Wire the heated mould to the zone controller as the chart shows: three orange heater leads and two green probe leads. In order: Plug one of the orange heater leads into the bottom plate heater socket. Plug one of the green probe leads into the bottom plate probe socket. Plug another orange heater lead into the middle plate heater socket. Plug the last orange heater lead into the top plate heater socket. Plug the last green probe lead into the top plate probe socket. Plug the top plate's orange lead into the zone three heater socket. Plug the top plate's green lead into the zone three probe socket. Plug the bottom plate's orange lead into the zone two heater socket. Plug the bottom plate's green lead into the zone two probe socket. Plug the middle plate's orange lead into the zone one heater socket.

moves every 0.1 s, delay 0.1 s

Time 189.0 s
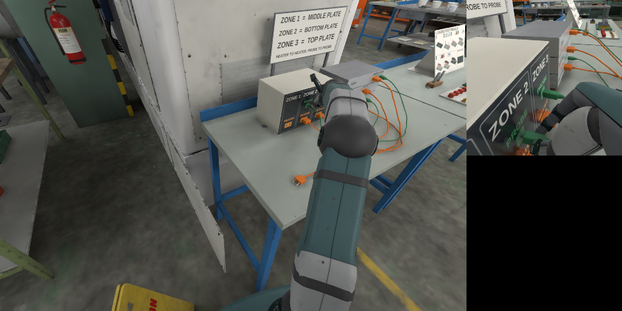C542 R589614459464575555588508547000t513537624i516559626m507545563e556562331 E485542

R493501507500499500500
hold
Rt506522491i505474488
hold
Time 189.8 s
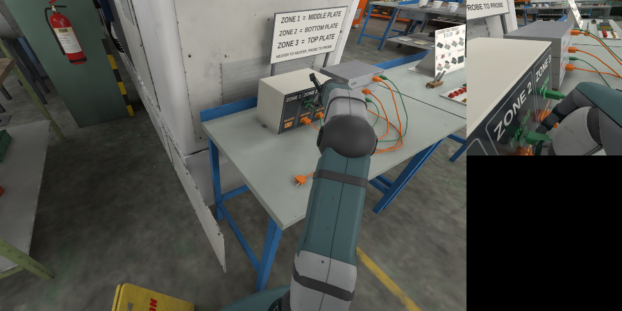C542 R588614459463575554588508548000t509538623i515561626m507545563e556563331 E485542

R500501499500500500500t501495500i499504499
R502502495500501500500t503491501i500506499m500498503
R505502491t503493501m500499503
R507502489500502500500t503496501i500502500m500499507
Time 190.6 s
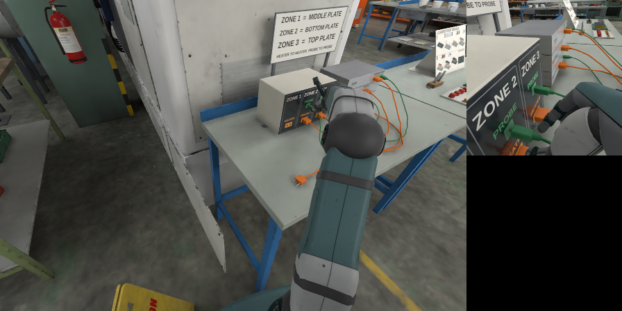C542 R591616454465575555588508546012t514528624i515567626m507544570e556559327 E485542

Rm500500502
Rt500504500i500495500m499500503
R501500500t500504500i500494500
Rt500504500i500494500m500500502
R501501500t500504500i500494500
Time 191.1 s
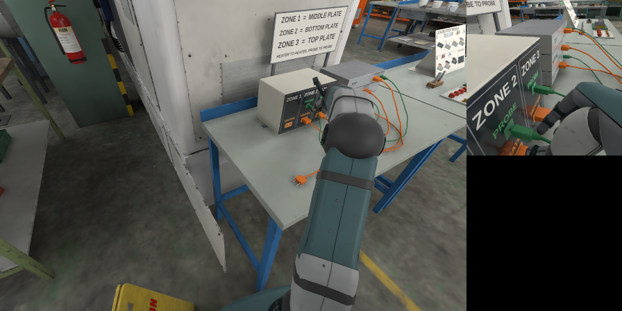C542 R591616454465576555588508546007t515530624i515563626m506543573e557559327 E485542

Ri501494500
Rt500504500i501494500
Rt500504500i501493499
Rt500504500
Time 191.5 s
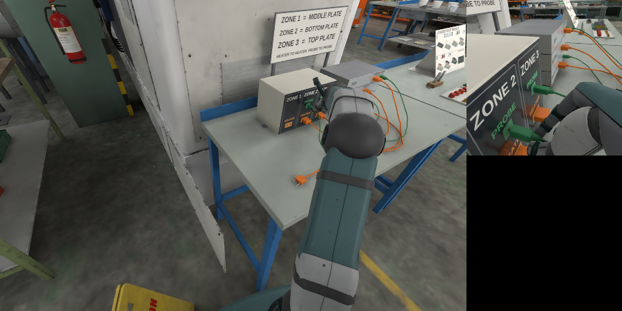C542 R591616454465576555589508546000t515535624i516556626m506543574e557559327 E485542

Rt500501500
R498499503t501506498i501492498m500500498
R497499505t501511496i502488495m500500497
R496499506t502513495i503486494m500500497
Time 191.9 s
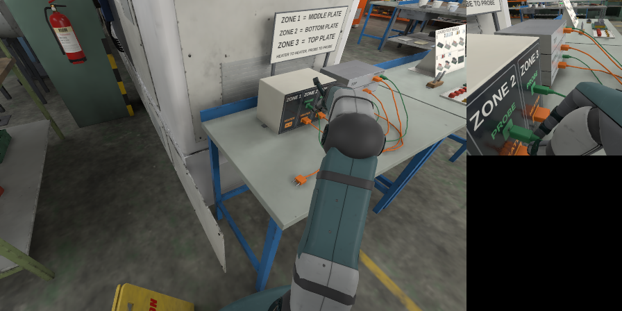C542 R591616454465576555588508546000t515536625i516554626m506543574e557560328 E485542

R494499507501499500500t502515495i503483493m500500497
R492499509m500500497
R491499511i503483494m500500497
R491500511500498500500m500500497
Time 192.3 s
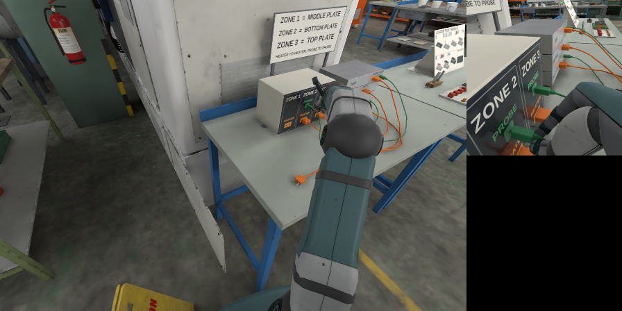C542 R590616456464575555588508546000t514538623i516553626m506544570e556561329 E485542

R490500511
Rm500500497
R489500511
Rm500500497
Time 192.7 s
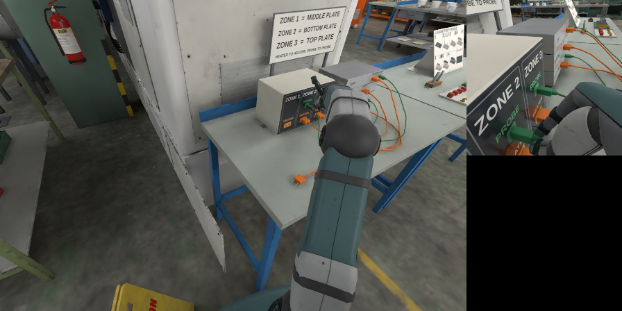C542 R590616457464576554588509547000t513537624i517554626m506544566e556561330 E485542

hold
R493500506m500501499
R495500503t509504499i500488495m500500502
R497500500501500499500t508489502i499507499m500500506
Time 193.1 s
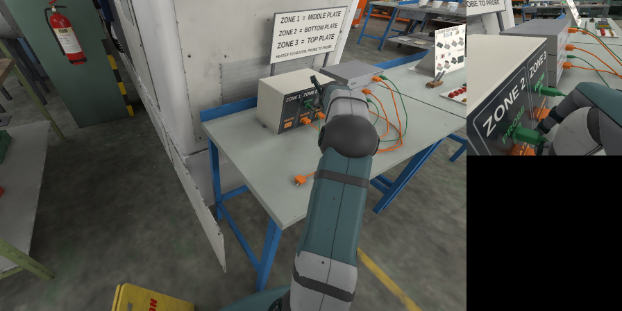C542 R589616458463576554588509547000t507540622i518556627m507544564e556562330 E485542

R498501499t508479502i498519499m500499509
R498498499t508477502i498520498m500499507
R503490495500501500500i498514499m500500505
R508480488t501495500i499505499
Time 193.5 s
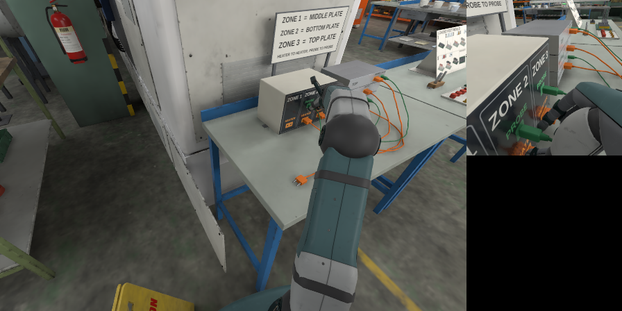C542 R589616457464575555588508547020t515522624i516572626m507543572e556561329 E485542

R508473478499499497500t500499500
R503474470497495492500i500499500
R492486463495488486500
R481502458493481480500
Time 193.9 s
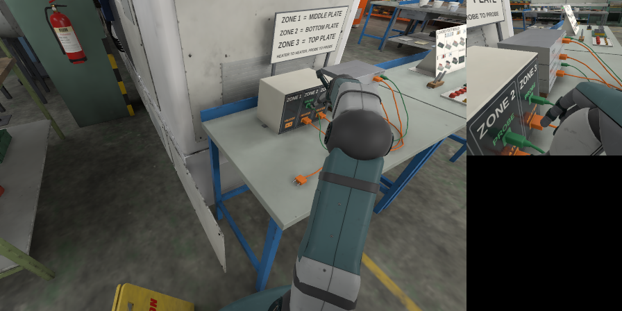C542 R592607449467578553587504549028t516517624i515577625m507543574e555554322 E485542

R473513456491477476500
R472516455491475475500
R473516455491475475500
R473516454491475475500
